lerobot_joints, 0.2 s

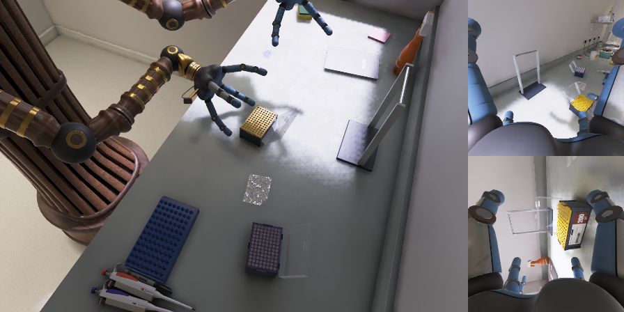R joints -5 51 -83 86 -29 -94 -47, 758 215 107, 98 -11 -19, -5 72 -69, 195, tips 0 -110 179, 110 0 179, 0 110 179, -110 0 179. L joints 43 44 -11 75 -88 80 -106, 858 467 306, 68 -73 -1, -51 -49 71, 195, tips 0 137 159, 137 0 162, 0 -137 162, -138 0 162. Torso joints 369. Camera 1002 -413 823, -22 50 -84, 91 42 1
{"right_j1.pos": -5.2, "right_j2.pos": 51.3, "right_j3.pos": -82.9, "right_j4.pos": 85.6, "right_j5.pos": -28.7, "right_j6.pos": -94.3, "right_j7.pos": -46.5, "right_grip.pos": 100, "right_thumb_x.pos": 0.0, "right_thumb_y.pos": -109.9, "right_thumb_z.pos": 178.6, "right_index_x.pos": 109.5, "right_index_y.pos": -0.3, "right_index_z.pos": 179.0, "right_middle_x.pos": 0.1, "right_middle_y.pos": 109.8, "right_middle_z.pos": 178.9, "right_ring_x.pos": -110.1, "right_ring_y.pos": 0.0, "right_ring_z.pos": 178.8, "left_j1.pos": 42.8, "left_j2.pos": 44.1, "left_j3.pos": -10.6, "left_j4.pos": 75.1, "left_j5.pos": -87.8, "left_j6.pos": 79.7, "left_j7.pos": -106.2, "left_grip.pos": 100, "left_thumb_x.pos": 0.0, "left_thumb_y.pos": 137.0, "left_thumb_z.pos": 158.9, "left_index_x.pos": 137.2, "left_index_y.pos": 0.0, "left_index_z.pos": 162.1, "left_middle_x.pos": 0.0, "left_middle_y.pos": -137.2, "left_middle_z.pos": 162.1, "left_ring_x.pos": -137.9, "left_ring_y.pos": 0.0, "left_ring_z.pos": 162.0, "t1.pos": 368.7}

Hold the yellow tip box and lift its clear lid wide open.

{"right_j1.pos": -4.1, "right_j2.pos": 50.2, "right_j3.pos": -84.0, "right_j4.pos": 91.6, "right_j5.pos": -29.9, "right_j6.pos": -99.1, "right_j7.pos": -48.7, "right_grip.pos": 100, "right_thumb_x.pos": 0.0, "right_thumb_y.pos": -109.2, "right_thumb_z.pos": 178.7, "right_index_x.pos": 109.6, "right_index_y.pos": -0.4, "right_index_z.pos": 179.1, "right_middle_x.pos": 0.2, "right_middle_y.pos": 109.7, "right_middle_z.pos": 179.0, "right_ring_x.pos": -110.0, "right_ring_y.pos": 0.0, "right_ring_z.pos": 178.9, "left_j1.pos": 42.7, "left_j2.pos": 44.1, "left_j3.pos": -10.6, "left_j4.pos": 75.2, "left_j5.pos": -87.8, "left_j6.pos": 79.7, "left_j7.pos": -106.1, "left_grip.pos": 100, "left_thumb_x.pos": 0.0, "left_thumb_y.pos": 136.9, "left_thumb_z.pos": 158.9, "left_index_x.pos": 138.2, "left_index_y.pos": 0.0, "left_index_z.pos": 161.2, "left_middle_x.pos": 0.0, "left_middle_y.pos": -138.2, "left_middle_z.pos": 161.2, "left_ring_x.pos": -137.6, "left_ring_y.pos": -0.3, "left_ring_z.pos": 162.3, "t1.pos": 368.3}
